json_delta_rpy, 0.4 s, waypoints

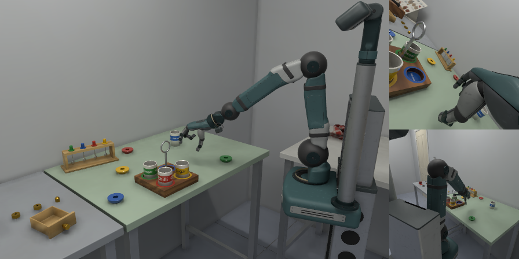R 564 40 100, 32 1 -95, 95 6 32, 44, tips 15 6 124, 15 87 125, 6 43 74. Base. Camera 61 1293 614, 34 -89 -31, -93 -36 0

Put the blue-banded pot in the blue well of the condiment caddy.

{"arm": {"position": {"x": 85.4, "y": -120.6, "z": 8.9}, "rotation": {"roll": 8.5, "pitch": 2.0, "yaw": -18.2}, "thumb": {"thumb_x": 0.1, "thumb_y": 1.0, "thumb_z": 0.0}, "index": {"index_x": 0.0, "index_y": 0.2, "index_z": 0.0}, "middle": {"middle_x": 0.0, "middle_y": 0.2, "middle_z": -0.5}}}
